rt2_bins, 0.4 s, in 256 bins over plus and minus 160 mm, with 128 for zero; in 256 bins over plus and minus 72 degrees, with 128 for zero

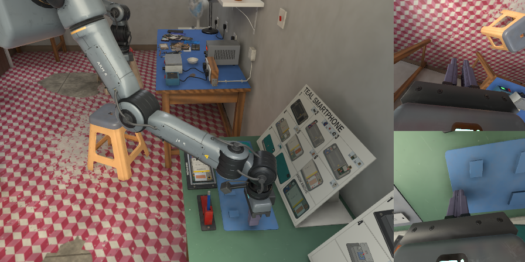R 139 -761 27, 2 -3 -100, 77 64 0, 0. L 455 71 137, -1 0 -100, 62 79 -1, 15. Base. Camera -405 -906 721, 68 44 -58, 56 -83 3

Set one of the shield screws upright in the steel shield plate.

0 131 124 132 128 128 128 249 128 128 128 128 128 128 215 128 128 128
